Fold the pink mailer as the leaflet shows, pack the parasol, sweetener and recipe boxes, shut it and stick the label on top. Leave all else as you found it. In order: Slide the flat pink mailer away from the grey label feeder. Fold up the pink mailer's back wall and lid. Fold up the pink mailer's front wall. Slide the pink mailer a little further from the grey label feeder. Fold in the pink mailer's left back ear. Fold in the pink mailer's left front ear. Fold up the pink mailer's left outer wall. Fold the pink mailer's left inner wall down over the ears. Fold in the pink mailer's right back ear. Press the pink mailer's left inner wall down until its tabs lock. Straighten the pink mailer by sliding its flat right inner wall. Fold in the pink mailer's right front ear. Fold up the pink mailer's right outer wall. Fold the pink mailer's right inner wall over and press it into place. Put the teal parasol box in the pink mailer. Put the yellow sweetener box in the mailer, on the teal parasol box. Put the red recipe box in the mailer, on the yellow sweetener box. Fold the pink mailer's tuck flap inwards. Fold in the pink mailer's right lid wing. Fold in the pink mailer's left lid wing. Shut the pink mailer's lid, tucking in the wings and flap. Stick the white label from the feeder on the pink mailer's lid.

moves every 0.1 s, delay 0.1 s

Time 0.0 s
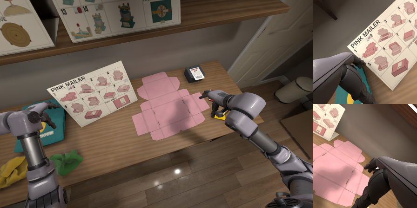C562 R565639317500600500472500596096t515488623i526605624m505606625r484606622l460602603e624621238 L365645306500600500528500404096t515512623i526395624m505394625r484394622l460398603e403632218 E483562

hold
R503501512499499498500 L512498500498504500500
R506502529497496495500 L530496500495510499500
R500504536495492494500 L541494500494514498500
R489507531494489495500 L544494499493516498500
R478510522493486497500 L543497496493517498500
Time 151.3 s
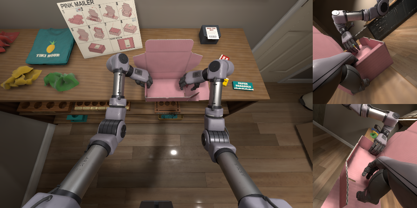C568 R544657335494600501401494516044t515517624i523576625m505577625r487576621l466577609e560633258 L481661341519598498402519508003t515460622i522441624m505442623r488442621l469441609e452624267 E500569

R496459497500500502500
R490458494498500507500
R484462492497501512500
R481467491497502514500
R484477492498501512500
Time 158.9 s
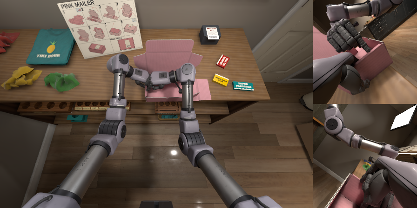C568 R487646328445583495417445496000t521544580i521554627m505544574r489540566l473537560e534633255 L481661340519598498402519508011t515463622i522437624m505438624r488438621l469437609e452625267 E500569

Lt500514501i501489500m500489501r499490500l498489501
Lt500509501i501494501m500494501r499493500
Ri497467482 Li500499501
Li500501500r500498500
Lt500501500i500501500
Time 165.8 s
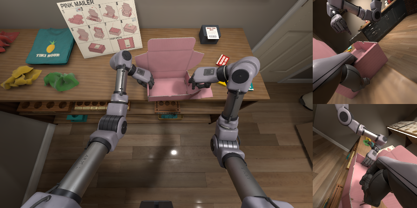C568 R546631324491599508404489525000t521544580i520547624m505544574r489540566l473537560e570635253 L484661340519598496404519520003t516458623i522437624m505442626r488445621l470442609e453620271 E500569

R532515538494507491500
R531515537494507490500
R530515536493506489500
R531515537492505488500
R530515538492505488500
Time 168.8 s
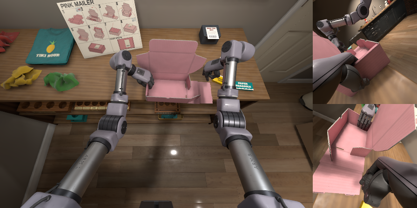C568 R576652348520597486412524540000t521544580i520547625m505544574r489540566l473537560e568616273 L483661340519598496404519520004t514459623i522439623m505442626r488443622l469441609e453620271 E500569

Lt504474487r500504498
hold
Ri500499500
R495492496502499503500 Lt501486495i500505498m500508496r500502499
R488479489505497506500 Lt499500500i500501500m500499500r500499500
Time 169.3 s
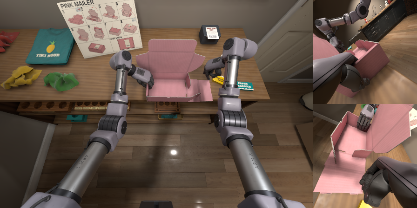C568 R576650348520597486412524540000t521544580i520547625m505544574r489540566l473537560e569614274 L483661340519598496404519520004t515459623i522438623m505442626r488444621l470441609e453620271 E500569

R483472482507496509500 Lt499501500i500499500l500499500
R479472477507495510500 Lm500499500r500499500
R475477474507494510500i500501500 L500493500500499501500t500500499r500498500l500498500
R471484472506493509500 L500481500500496504500t500500499i500499500m500499500l500498500
R470489471505494509500 L501472500499494506500t500505499i500495500m500495499r500495500l499495500
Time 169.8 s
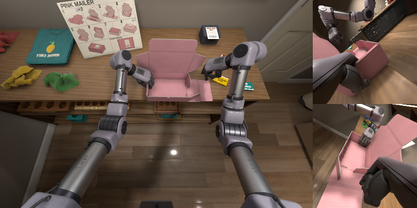C568 R565637338506600500406505534000t521544580i520546624m505544574r489540566l473537560e573624265 L483659340518598496403518519008t515462624i522437624m505440626r488442621l469440609e453620270 E500569

R470491471505494509500i500502501 L502470500499494507500t500514500i501489501m500490499r499490500l498492500
R469492470504493508500i500502501 L502470500500493506500t500517501i501486501m500488499r499488500l498490501
R469492470503492508500 L501470500501491504500t500515501i501486501m500489500r499489500l498489501
R476494477502494506500 L499472494501491499500t500512501i501487501m500490500r499489500l498489500
R488497489 L497474486503492491500t500511500i501488500m500490500r499489500l498490500
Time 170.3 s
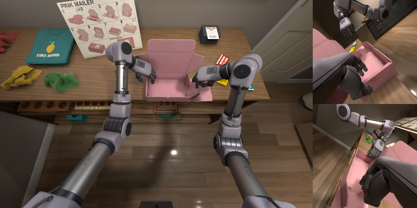C568 R548632323492599508403490522000t521544580i520547624m505544574r489540566l473537560e573634254 L484643340509600498401509505042t515480624i524420625m505426625r487427621l466426610e458620269 E500569

L496483484503494489500t500511500i501489500m500490500r499489500l498492500
R499500500500500501500 L497492490t500511500i501489500m500490500r499489500l498490499
Lt500511500i501492501m500490500r499489500l498490498
Lt500509500i501494501m500491500r499491500l498492498
Li500496500
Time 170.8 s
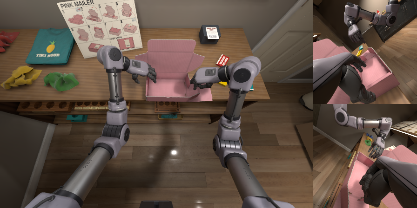C568 R547632322490599509403488521000t521544580i520547625m505544574r489540566l473537560e572635252 L483637335519598502402519498076t515497624i525402626m505410625r485409622l463410608e455627264 E500569

Li500499499l500498500
Rt507511507i501506502m500499493r500499494l500499495 Ll500499500
Li500500499
Rt507511506i501506502m500498494r500498495l500499496 Li500496498
Rt507511505i501509502m500497495r500498497 Li500499498
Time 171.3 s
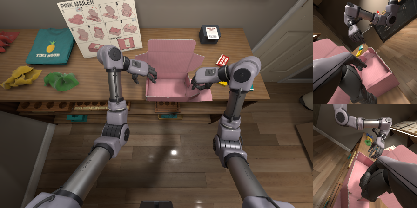C568 R547632322490599509403488521000t527551587i521557627m505543568r489539561l473536555e572635252 L483637335519598502402519498081t515501624i525404627m505406625r485406622l462407608e455627264 E500569

Rt507512502r500499498 Li500497498
Rt506513500i501507501m500499498
Rt505514496i501507501 Li500502499
Rt503514494i501507500 Li500504500
Rt502514492i501507500
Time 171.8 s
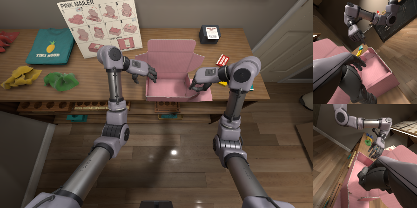C568 R547632322490599509403488521000t538568589i522570629m505540564r489538559l473536555e572635252 L483637335519598502402519498081t515501624i525404625m505406625r485406622l462407608e455627264 E500569

Rt501512492i501507500
Rt501508495
Rt501505499i501507500
Ri501507500
Rt501501502i501507500 B500496498
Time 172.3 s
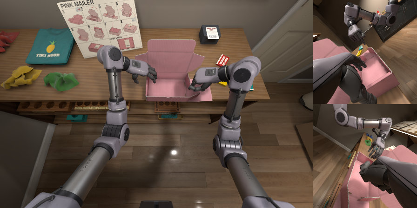C568 R547632322490599509403488521000t540583582i523574629m505540564r489538559l473536555e572635252 L483637335519598502402519498080t515501624i525406625m505406625r485406622l462407608e455627264 E500569

Ri501507500 B501483494
Rt501500502i501507500 B502467488
Ri501507499 L505500500500500499500 B502455484
Ri501507499 B502455484
Ri501507499 B501462487
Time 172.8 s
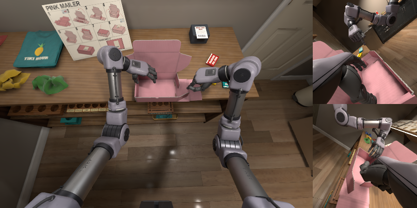C568 R547631322490599509403488521000t541583584i524582629m505540564r489538559l473536555e569635252 L483637335520598502402520498080t515501624i525406625m505406625r485406622l462407608e452627264 E500569

B501479492
Ri501507499
Ri501507499
hold
Ri501507499
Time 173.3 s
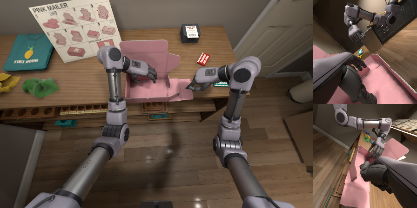C568 R546632322490599509403488521000t541583584i524586629m505540564r489538559l473536555e573635252 L483637335520598502402520498080t515501624i525406625m505406625r485406622l462407608e455627264 E500569

Ri501507499
Ri501507499
Ri501506498
Ri501506498
Ri501507498
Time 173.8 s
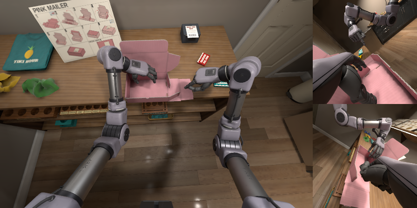C568 R547632322490599509403488521000t541583584i525594628m505540564r489538559l473536555e572635252 L483637335520598502402520498080t515501624i525406625m505406625r485406622l462407608e455627264 E500569

hold
R502503499i501507498 L499504499500500501500
R511513497499497499500i501507498 L496517497499499506500
R521525494498495499500 L493532494497498511500
R526530492497494499500i501506498 L493539493496498514500
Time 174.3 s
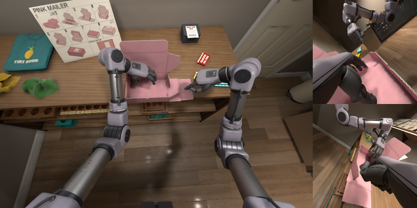C568 R549635321491599508402489519000t541583584i525600626m505540564r489538559l473536555e574635251 L481642334514599501401514497080t515501624i525406625m505406625r485406622l462407608e456627263 E500569

R525530492498494499500i501506498 L493537494496499514500
R525531493498493498500i501506498 L495529497498500509500
R525531493498493498500i501506498 L498522499
R524530493497494499500i501506497 L500518500500501501500
R522528493498495499500i501506497 L500518500
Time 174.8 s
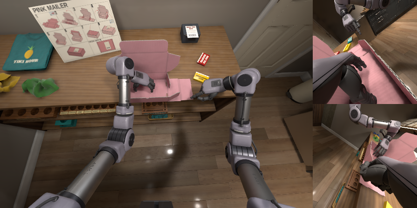C568 R564653316492600502401492506000t541583584i526608623m505540564r489538559l473536555e586635243 L478659332499600497400499496080t515501624i525406625m505406625r485406622l462407608e460630259 E500569

R514517496499497499500i501506497 L500517501
L500516500
Ri501506497 L499512500
Ri501506497 L498511499499499502500
Ri501506497
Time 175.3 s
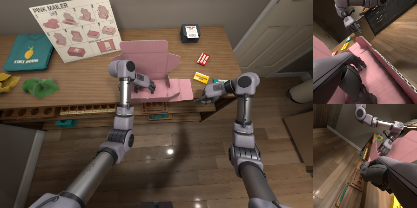C568 R567657315493600501400493504000t541583584i527611622m505540564r489538559l473536555e588635242 L479662332500600498400500497080t516501624i525406625m505407624r485406622l462407608e460631259 E500569

Ri501506497
Ri501506497 Lm500498503
Ri501506497
Ri501506497
Ri501506496 Lm500498503
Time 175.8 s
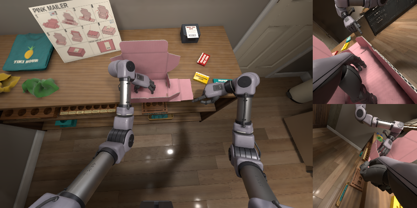C568 R567657315493600501400493504000t541583584i527619618m505540564r489538559l473536555e588635242 L479662332501600498400500497080t516501624i525406625m505406624r485406622l462407608e460631259 E500569

Ri501506496 Lt499500500
Lm500497503
Ri501506496 Lt498500500
Ri501506496 Lm500497503
hold
Ri501505496 Lm500497503
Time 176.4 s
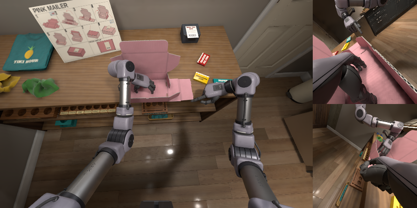C568 R567657315493600501400493504000t541583584i528627613m505540564r489538559l473536555e588635242 L479662332501600498400501497079t516501624i525406625m505406625r485406622l462407608e459631259 E500569

Ri501505496
Ri501505496 Lm500496503
Ri501505496
Ri501505495 Lm500496503
Ri501505495
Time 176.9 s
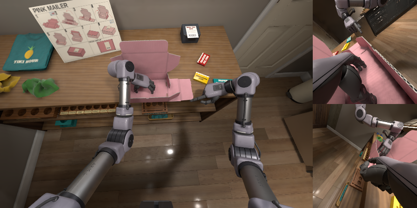C568 R567657315493600501400493504000t541583584i529634607m505540564r489538559l473536555e588635242 L479662332502600498400502497080t515501624i525406625m505406625r485406622l462407608e459631259 E500569

R501500499i501505495
Lm500495503
Ri501505495
Ri501505495
R501500499i501504495 Lt499500501
Ri501504495
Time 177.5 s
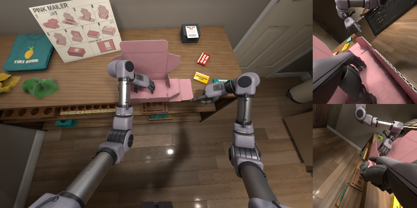C568 R567657315493600501400493504000t541583584i530640601m505540564r489538559l473536555e588635242 L479662332502600498400502498080t514501624i525406625m505406626r485406622l462407608e459631259 E500569

R500502494i501504495 L500512496498499504500
R497504487 L500512493498500504500t500501500i500501500m500497501
R496506482500501500500i501504495 L500512490498501504500t501496500i500504500m500500499
R495507480499502500500i500504495 L500512487t501489501i500507501m500502500
R495508479 L500512486497501503500t502485501i499508501m500504500
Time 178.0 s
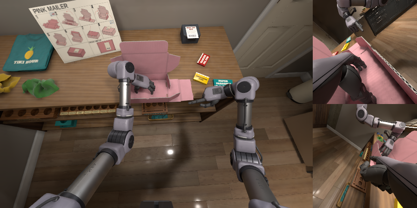C568 R566659310493600501400493505000t541583584i530644596m505540564r489538559l473536555e590638235 L479662331500600499400500498077t512500625i524409626m505406624r485406622l462407608e460632257 E500569

R495508479500501500500i500501498 L500511487497502502500t503487501i500504501
R497506484500501500500 L500512489t503492500i500502500m500502500
R499504490i500498502 L500512490t503496500i500501500m500501501
Ri500498502 Lt503499500i500499500
L500512492t503500500i500498500m500499501
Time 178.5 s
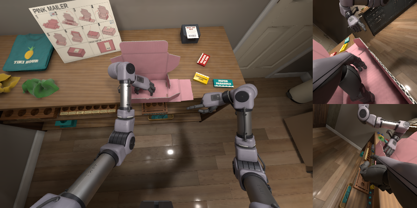C568 R564661304493600501400493506000t541583584i530644595m505540564r489538559l473536555e591639229 L479662330500600498400500499070t512495625i524411626m505408625r485406622l462407608e461632256 E500569

Ri500499501 Lt503501500i500497500
Lt503502500
Lt503503500i500496500m500498501
R501502495
Lt502503500
hold
R500501497 Lt501503500
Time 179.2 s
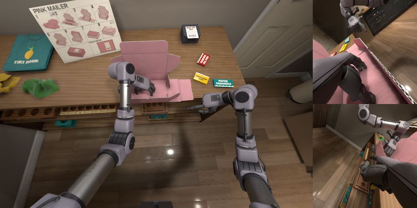C568 R564662304493600501400493506000t541583584i530643597m505540564r489538559l473536555e591639228 L479662329500600498400500499073t514497625i524410626m505408625r485406622l462407608e460632256 E500569

hold
R500500499
R502495513498504497500
R504488529497509493500
R504483539496512491500
R504483540496512490500
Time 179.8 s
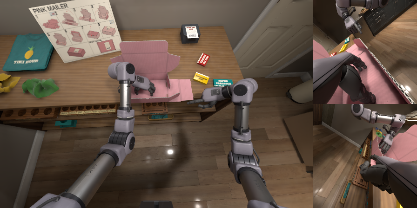C568 R565658312499600498401499515000t541583584i530643597m505540564r489538559l473536555e587639235 L479662329500600498400500499074t514498625i524410626m505408625r485406622l462407608e460632256 E500569

R504484539497512491500
R503485539498512492500
R502485540497512491500
R501485541496511490500
R501497539496509491500
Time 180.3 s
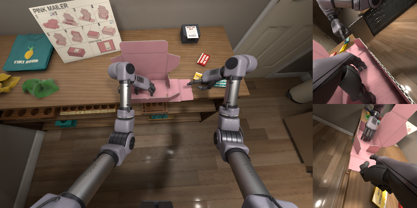C568 R567650334512599490408515535000t541583584i530643597m505540564r489538559l473536555e572630258 L479662329500600498400500499074t514498625i524410626m505408625r485406622l462407608e460632256 E500569

R500512537497506493500
R499528530498503495500 L499510495
R499536524 L499509498
R500532514 L499507500
R501521505 L500505502
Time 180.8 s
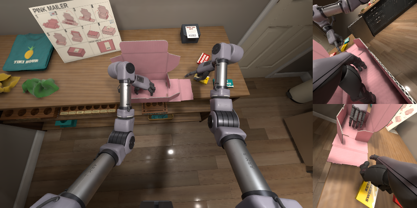C568 R567660350519597484412525541000t541583584i530643597m505540564r489538559l473536555e563616273 L479662330500600497400500500074t514498625i524410626m505408624r485406622l462407608e460632257 E500569

R501513500 L499504504
R501512498 L499502505i500499499
R500508494 L499502504
R501505488 L500502502500501502500t500501500i500499500m500499501
R501505483i500499502
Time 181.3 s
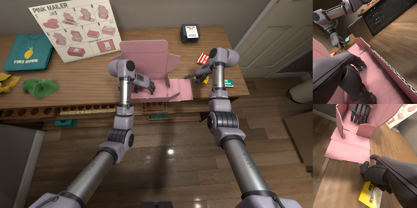C568 R568665350519597485412524542000t541583584i530644595m505540564r489538559l473536555e562617273 L479662332500600497400500500078t515499625i525407625m505407625r485406622l462407608e460630259 E500569

R501504481i499496505 L500503499500502501500m500498500
R500503482 L500503499499502501500m500498501
R500503484i499493508 L499503500499502501500
R500503486i499493508 L499503499500502501500m500498501
R501504487i499493508 L500503498500502501500
